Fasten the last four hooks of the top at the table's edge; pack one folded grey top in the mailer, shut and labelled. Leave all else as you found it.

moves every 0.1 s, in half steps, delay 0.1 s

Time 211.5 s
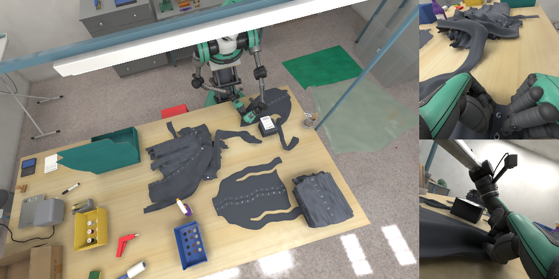C564 R549860483547572449520435427000t516539623i516555625m507545562r490543556l478542551e447847567 L544861470470588536568494573000t521456580i518455623m506457575r490460566l478461560e584815552

R508502500500480500500 Li499494502
R509502502500482500500 Li499493502
R507502502500488500500
R504500501500494500500 Li499492502
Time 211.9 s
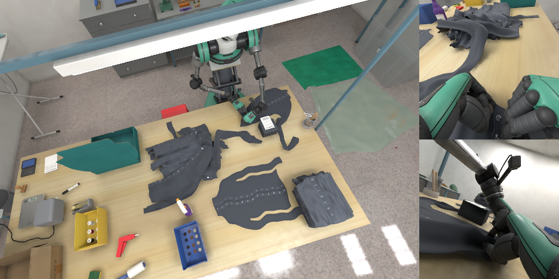C564 R551860483553572455529435430000t516539623i516555625m507545562r490543556l478542551e444845562 L544861470470588536568494573000t521456580i518455624m506457575r490460566l478461560e584815552

Li499493502
Li499492502
Li498492502
hold
R496498501500508500500 Li498491502
R490498500500518500500
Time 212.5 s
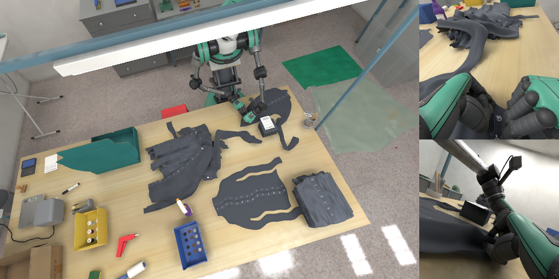C564 R551860483554572456530435430000t516539623i516555625m507545562r490543556l478542551e443844561 L544861470470588536568493573000t521456580i518455624m506457575r490460566l478461560e584815552

R486500501502524500500
R484500502502526501500 Li498490503
R484500502505526503500
R486500501505524503500e522510521 Li498490503
